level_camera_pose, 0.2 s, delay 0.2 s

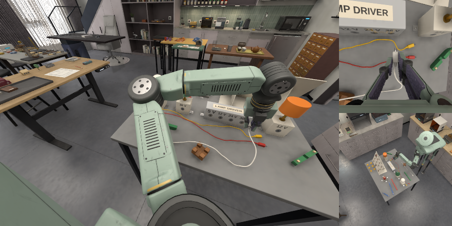R 353 372 333, 28 95 17, 91 -20 -37, 13. Base. Camera 482, 0 67 74, 100 0 0
R588593333528595517591480463013 B500500500

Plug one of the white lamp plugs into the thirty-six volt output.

R591603335527595516592479466000
